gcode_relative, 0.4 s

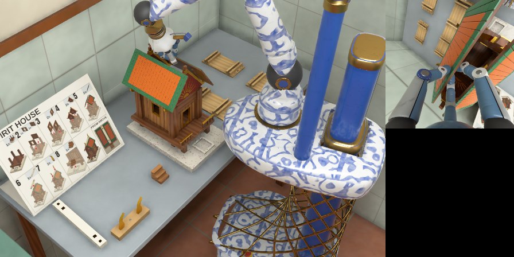R 450 -15 335, -12 -43 -89, 29 84 -45, 10, tips 0 -6 146, 14 9 148, -13 11 148. Base. Camera -162 1260 1408, 27 -65 -71, -92 -39 0

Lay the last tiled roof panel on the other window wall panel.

G91 G1 X0.3 Y0.3 Z-0.6 A0.6 B0.3 C1.6 S0.0
